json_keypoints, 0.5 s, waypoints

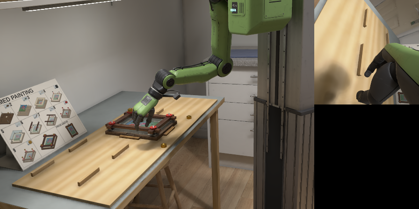R 416 -273 98, 5 -37 -93, 97 24 -5, 20, tips 15 23 124, 15 72 126, 6 43 75, -10 40 66. Base. Camera 997 1064 648, -42 -86 -30, -88 46 -7
{"arm": {"points": [410.7, -228.3, 209.7, 396.9, -277.7, 99.4, 435.4, -268.2, 97.5], "thumb": [15.3, 22.8, 124.4], "index": [15.5, 71.6, 125.9], "middle": [5.9, 43.4, 74.7], "ring": [-10.0, 40.4, 66.0]}, "base": [0.0, 0.0, 0.000]}

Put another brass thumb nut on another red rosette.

{"arm": {"points": [398.8, -202.7, 204.1, 400.1, -259.0, 96.3, 437.1, -244.2, 96.4], "thumb": [15.2, 22.7, 124.3], "index": [15.3, 71.7, 125.9], "middle": [5.9, 43.3, 74.7], "ring": [-10.0, 39.8, 65.3]}, "base": [-0.1, 0.0, 0.000]}
